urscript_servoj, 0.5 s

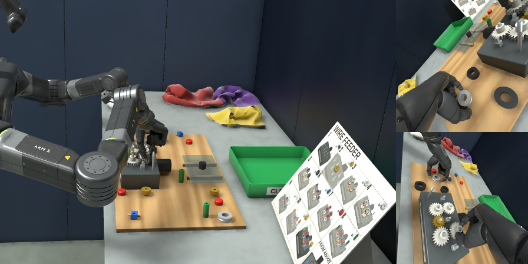R joints 88 29 -68 108 67 -77 31, 499 -4 98, 0 0 -100, 71 71 -1, 4, tips 15 34 125, 15 62 125, 7 44 65, -10 42 58, -22 41 53. L joints 49 56 -31 116 59 -77 18, 506 259 27, 0 0 -100, -92 39 0, 32, tips 15 -14 124, 15 -79 126, 6 -43 74, -10 -40 66, -22 -39 60. Torso joints 181. Base. Camera 340 -1445 762, 19 91 -38, 98 -18 8
servoj([1.5393, 0.5016, -1.1906, 1.8859, 1.1616, -1.3380, 0.5342]) # right
rq_move(244) # right
set_thumb([0.015, 0.034, 0.125]) # right
set_index([0.015, 0.062, 0.125]) # right
set_middle([0.007, 0.044, 0.065]) # right
set_ring([-0.010, 0.042, 0.058]) # right
set_little([-0.022, 0.041, 0.053]) # right
servoj([0.8466, 0.9714, -0.5335, 2.0284, 1.0296, -1.3525, 0.3222]) # left
rq_move(170) # left
set_thumb([0.015, -0.014, 0.124]) # left
set_index([0.015, -0.079, 0.126]) # left
set_middle([0.006, -0.043, 0.074]) # left
set_ring([-0.010, -0.040, 0.066]) # left
set_little([-0.022, -0.039, 0.060]) # left
set_torso([0.181])
set_base([0.000, 0.000, 0.0000])

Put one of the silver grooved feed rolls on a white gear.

servoj([1.5161, 0.5061, -1.2012, 1.8901, 1.1390, -1.3213, 0.5337]) # right
rq_move(255) # right
set_thumb([0.015, 0.040, 0.122]) # right
set_index([0.016, 0.056, 0.123]) # right
set_little([-0.021, 0.041, 0.053]) # right
set_thumb([0.015, -0.015, 0.124]) # left
set_index([0.015, -0.078, 0.126]) # left
set_little([-0.021, -0.039, 0.060]) # left
set_base([0.000, 0.000, 0.0002])
